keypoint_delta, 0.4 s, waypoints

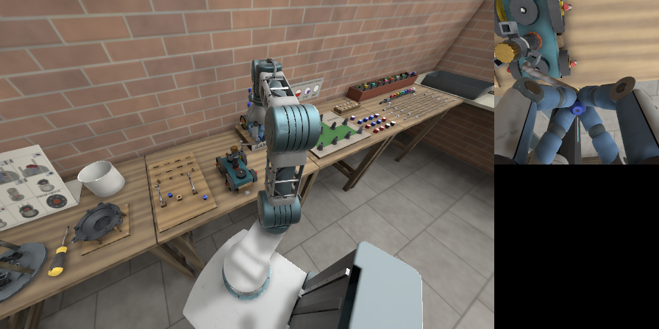R 51 439 580, 0 100 1, 92 0 -40, 11, tips 0 -14 155, 15 0 156, 0 16 156, -15 0 155. Base. Head -54 46. Camera 1560, 0 72 69, 100 0 0

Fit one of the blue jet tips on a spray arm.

R499508499509501496489501505t500530478i455500460m500454459r545500460 B500500500
